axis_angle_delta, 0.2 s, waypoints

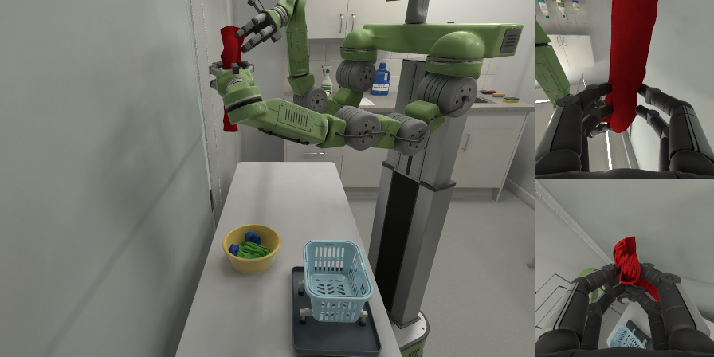R 585 -75 768, 85 41 -34, 21 -85 -48, 3, tips 18 -8 146, 18 11 146, -18 4 147, -18 -5 147. L 632 -56 696, -20 -97 14, 98 -20 0, 32, tips 18 24 147, 18 -24 146, -18 -25 146, -18 25 147. Base. Camera 904 804 821, -36 -82 -45, -91 41 -2

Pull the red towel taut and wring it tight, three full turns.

right position: 0.0 0.0 0.0; gripper: 0.0; thumb: 0.0 3.7 -2.7; index: 0.0 -4.9 -4.0; middle: 0.0 -4.8 -4.6; ring: 0.0 4.8 -4.6
left gripper: 2.3; thumb: 0.0 -0.5 0.0; index: 0.0 0.5 0.0; middle: 0.0 0.4 0.0; ring: 0.0 -0.5 0.0
base: 0.0 0.0 0.0
